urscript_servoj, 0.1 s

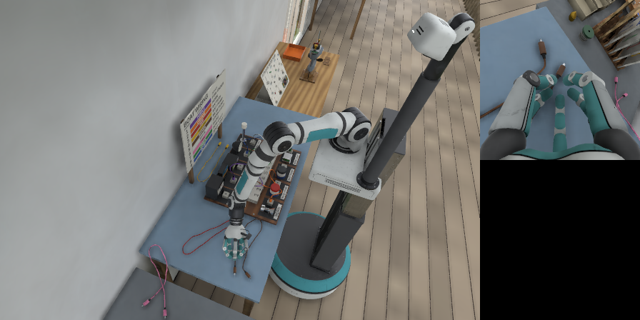R joints -43 78 84 94 42 -47, 370 521 849, -26 67 -70, 96 14 -22, 27, tips 0 -22 147, 20 -7 146, 13 18 147, -12 17 147, -21 -7 146. Torso joints 895. Base. Camera 182 1066 2196, 22 -62 -76, -93 -38 4
servoj([-0.7527, 1.3589, 1.4742, 1.6380, 0.7338, -0.8231])
rq_move(211)
set_thumb([0.000, -0.022, 0.147])
set_index([0.020, -0.007, 0.146])
set_middle([0.013, 0.018, 0.147])
set_ring([-0.012, 0.017, 0.147])
set_little([-0.021, -0.007, 0.146])
set_torso([0.895])
set_base([0.000, 0.000, 0.0000])

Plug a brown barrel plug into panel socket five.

servoj([-0.7724, 1.3675, 1.4599, 1.6577, 0.7243, -0.8134])
rq_move(207)
set_thumb([0.000, -0.024, 0.147])
set_index([0.022, -0.008, 0.147])
set_middle([0.014, 0.019, 0.147])
set_ring([-0.013, 0.019, 0.147])
set_little([-0.023, -0.008, 0.146])
set_base([0.000, 0.000, 0.0003])
